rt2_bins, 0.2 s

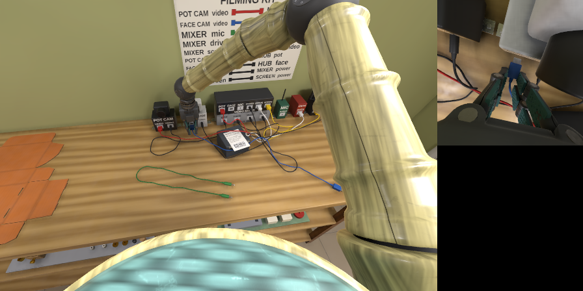R 763 167 46, 8 1 -100, 21 -98 1, 20. Base. Head 3 48. Camera 129 4 639, 67 3 -75, 5 -100 0

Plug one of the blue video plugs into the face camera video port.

0 131 129 128 128 128 128 255 128 128 128 128 128
